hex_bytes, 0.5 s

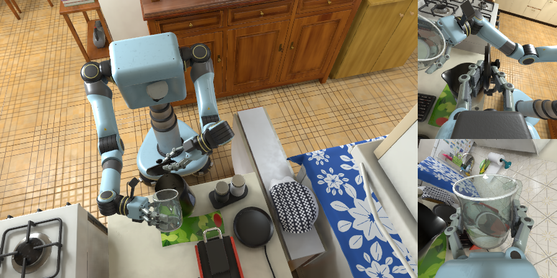R -143 887 300, 98 -9 -19, -20 -64 -74, 89. L -174 877 472, -84 48 -24, -35 -13 93, 14. Camera 1948, -3 84 55, 100 3 0

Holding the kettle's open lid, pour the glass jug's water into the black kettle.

8377E880F7C587967D6B98038057FF800800800EBE
